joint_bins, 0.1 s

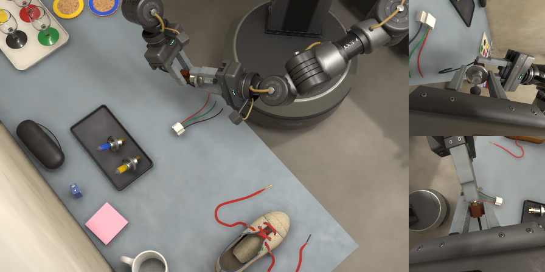R joints -38 121 21 113 -25 19 70, 520 -367 139, 32 47 -83, 92 -34 16, 30. L joints 82 -21 -89 38 -32 39 140, 532 -332 147, -25 -89 -37, -28 -30 91, 45. Torso joints 666. Camera 1116 -280 1327, -35 -2 -94, -9 100 1

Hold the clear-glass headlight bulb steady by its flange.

126 128 130 125 128 128 136 37 128 128 128 127 128 129 128 72 128
